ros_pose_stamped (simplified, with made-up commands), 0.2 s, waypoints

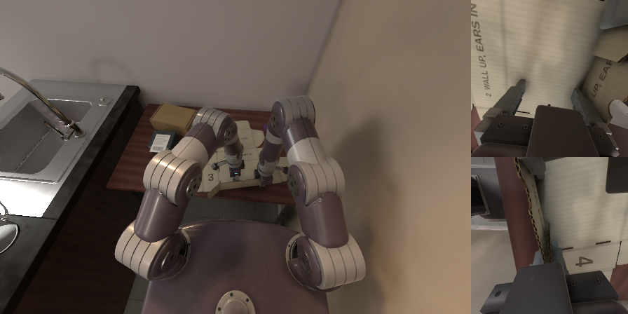R 401 -104 804, 0 0 -100, 98 18 0, 12. L 439 33 795, 0 0 -100, -98 -18 0, 93. Base. Head 3 57. Camera 11 4 1623, 54 3 -84, 5 -100 0
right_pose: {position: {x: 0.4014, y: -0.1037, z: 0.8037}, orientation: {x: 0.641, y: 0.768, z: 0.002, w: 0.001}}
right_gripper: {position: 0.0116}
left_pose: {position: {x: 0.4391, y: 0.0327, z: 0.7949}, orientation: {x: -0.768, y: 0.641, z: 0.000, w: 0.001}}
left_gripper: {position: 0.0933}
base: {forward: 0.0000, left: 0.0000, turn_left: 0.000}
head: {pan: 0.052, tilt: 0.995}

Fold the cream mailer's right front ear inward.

right_pose: {position: {x: 0.4034, y: -0.1033, z: 0.8040}, orientation: {x: 0.640, y: 0.768, z: 0.002, w: 0.001}}
right_gripper: {position: 0.0000}
left_pose: {position: {x: 0.4375, y: 0.0326, z: 0.7872}, orientation: {x: -0.768, y: 0.641, z: -0.001, w: 0.003}}
left_gripper: {position: 0.0940}
base: {forward: -0.0001, left: 0.0001, turn_left: 0.000}
